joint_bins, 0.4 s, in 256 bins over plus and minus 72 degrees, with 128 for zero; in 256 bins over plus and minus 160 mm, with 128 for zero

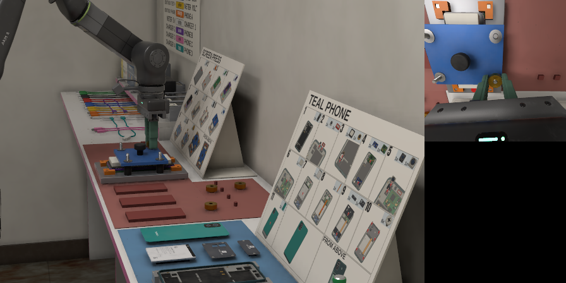R joints -18 39 86 0 55 -166, 555 94 67, 0 0 -100, -8 100 0, 26. Torso joints 354. Base. Camera 207 -1673 498, 27 93 -23, 96 -28 1

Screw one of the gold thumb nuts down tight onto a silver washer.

128 128 128 128 128 160 1 128 128 128 128
